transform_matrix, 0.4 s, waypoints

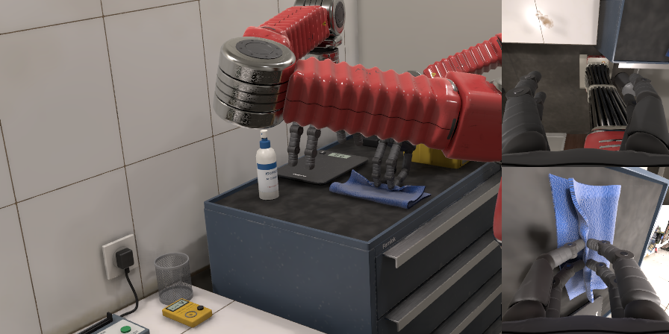R 513 -220 25, -2 55 -83, -1 83 55, 1, tips 18 -7 147, 18 9 148, -18 8 148, -18 -8 146. L 398 164 235, 0 0 -100, 0 -100 0, 126, tips 18 74 147, 18 -74 147, -18 -74 147, -18 74 147. Camera -348 1178 629, 64 -70 -32, -75 -65 -8
right matrix: -1.000 -0.005 -0.021 0.513 -0.016 0.834 0.552 -0.220 0.014 0.552 -0.834 0.025; gripper: 0.001; thumb: 0.018 -0.007 0.147; index: 0.018 0.009 0.148; middle: -0.018 0.008 0.148; ring: -0.018 -0.008 0.146
left matrix: 1.000 0.000 -0.002 0.398 0.000 -1.000 0.000 0.164 -0.002 0.000 -1.000 0.235; gripper: 0.126; thumb: 0.018 0.074 0.147; index: 0.018 -0.074 0.147; middle: -0.018 -0.074 0.147; ring: -0.018 0.074 0.147

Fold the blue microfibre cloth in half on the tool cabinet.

right matrix: -1.000 -0.006 -0.021 0.513 -0.016 0.835 0.549 -0.220 0.014 0.550 -0.835 0.027; gripper: 0.000; thumb: 0.018 0.016 0.134; index: 0.018 -0.027 0.125; middle: -0.018 -0.026 0.125; ring: -0.018 0.023 0.127
left matrix: 1.000 0.000 -0.001 0.398 0.000 -1.000 0.000 0.165 -0.001 0.000 -1.000 0.234
